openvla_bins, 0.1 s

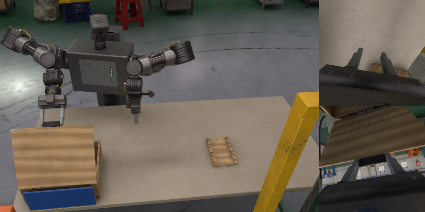R -457 71 1300, 8 93 -35, 99 -5 9, 70. L -121 61 1572, -1 78 63, 11 62 -77, 49. Base. Camera 1259, 1 -78 -63

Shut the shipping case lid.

128 128 128 128 128 128 148 128 128 128 128 128 128 114 128 128 128
